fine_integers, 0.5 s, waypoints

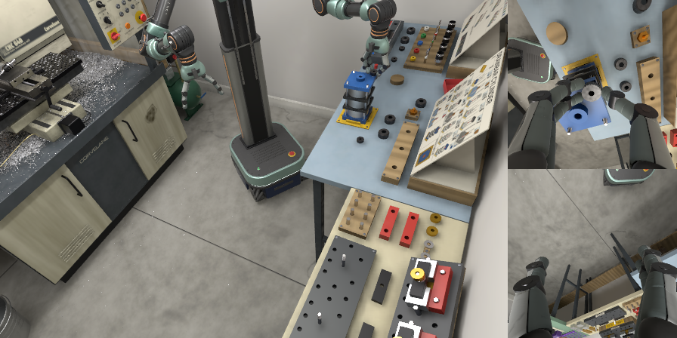R 437 -362 1097, 12 2 -99, 0 100 2, 126, tips 0 -75 146, 12 74 147, -12 74 147. L 621 288 1048, 0 0 -100, 97 23 0, 24, tips 0 21 145, 12 -19 146, -12 -20 146. Base. Camera 1553 -525 1866, -65 17 -74, 41 90 -15
43744,-36224,109709,-21,30251,355,12610,0,-7490,14558,1152,7365,14673,-1151,7365,14673,62116,28758,104836,-19445,-24612,-10,2362,0,2120,14514,1152,-1934,14638,-1151,-1970,14601,0,0,0

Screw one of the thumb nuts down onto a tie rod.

43766,-36215,109705,-20,30244,348,12610,0,-7487,14560,1152,7360,14675,-1151,7360,14675,62113,28849,104808,-11043,-29332,10,2579,0,2195,14509,1151,-2093,14627,-1152,-2102,14589,1,0,0
